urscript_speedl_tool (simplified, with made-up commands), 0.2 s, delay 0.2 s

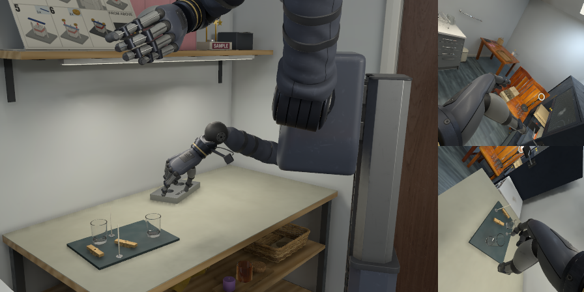R -132 451 1308, -30 92 26, -74 -5 -67, 50, tips 15 1 125, 15 88 125, 6 44 74, -10 40 66, -21 39 60. L -169 -6 741, -87 39 -30, -33 -3 94, 96, tips 15 12 123, 21 -106 124, 4 -106 125, -13 -107 122, -28 -104 102. Base. Camera 609, 0 23 97, 100 -1 0

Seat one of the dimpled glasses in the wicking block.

right: speedl(in_tool([-0.026, 0.098, 0.127, 0.00, 0.01, -0.04]), a=5)
right: rq_move(167)
right: set_thumb([0.000, 0.029, 0.000])
right: set_index([0.000, 0.006, 0.001])
right: set_middle([0.005, 0.000, 0.001])
right: set_ring([0.000, -0.001, -0.004])
right: set_little([0.003, 0.004, 0.000])
left: speedl(in_tool([0.000, 0.000, 0.000, 0.00, 0.00, 0.00]), a=5)
left: rq_move(0)
left: set_thumb([0.000, 0.000, 0.000])
left: set_index([0.000, 0.000, 0.000])
left: set_middle([0.000, 0.000, 0.000])
left: set_ring([0.000, 0.000, 0.000])
left: set_little([0.000, 0.000, 0.000])
set_base([0.000, 0.000, 0.00])
